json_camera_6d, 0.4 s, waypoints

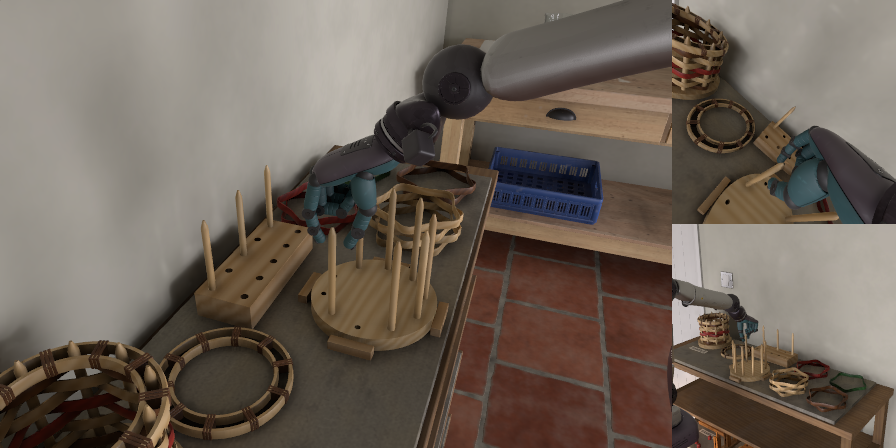R 0 13 684, -8 84 53, -97 -18 15, 7, tips 20 28 125, 21 66 125, 6 35 74, -9 33 67, -20 34 60. Base. Camera 525, 1 -86 -52
{"arm": {"position": [0.000, 0.013, 0.684], "rotation": [-0.219, 0.503, -0.836, -0.972, -0.182, 0.146], "gripper": 0.007, "thumb": [0.020, 0.028, 0.125], "index": [0.021, 0.066, 0.125], "middle": [0.006, 0.035, 0.074], "ring": [-0.009, 0.033, 0.067], "little": [-0.020, 0.034, 0.060]}, "base": [0.000, 0.000, 0.000]}

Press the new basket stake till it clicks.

{"arm": {"position": [0.014, -0.013, 0.664], "rotation": [-0.219, 0.503, -0.836, -0.972, -0.182, 0.146], "gripper": 0.007, "thumb": [0.020, 0.029, 0.125], "index": [0.021, 0.066, 0.125], "middle": [0.006, 0.035, 0.074], "ring": [-0.009, 0.033, 0.067], "little": [-0.019, 0.034, 0.060]}, "base": [0.000, 0.000, 0.000]}
